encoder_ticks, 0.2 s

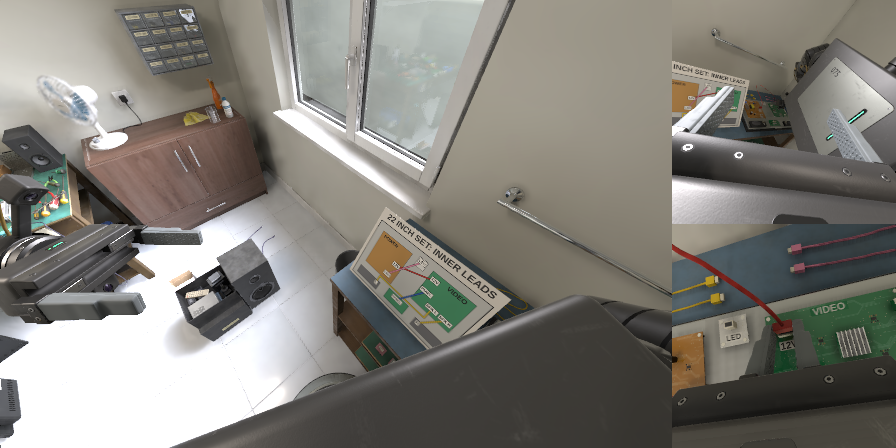R joints -51 62 -76 81 72 -42 127, -125 -673 78, 25 -64 -73, -93 -36 0, 21. L joints 40 52 -16 140 -43 38 -66, 310 129 585, -26 -96 -7, -90 21 38, 110. Torso joints 906. Base. Head -17 50. Camera 123 -23 817, 61 -19 -77, -30 -96 0
1470,2759,1183,2972,2873,1575,3494,21,2509,2643,1871,3644,1554,2475,1296,110,906,0,0,2048,1852,2618

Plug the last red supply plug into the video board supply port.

1475,2747,1186,2952,2865,1582,3501,0,2508,2643,1872,3645,1555,2475,1296,110,906,0,0,2048,1852,2618
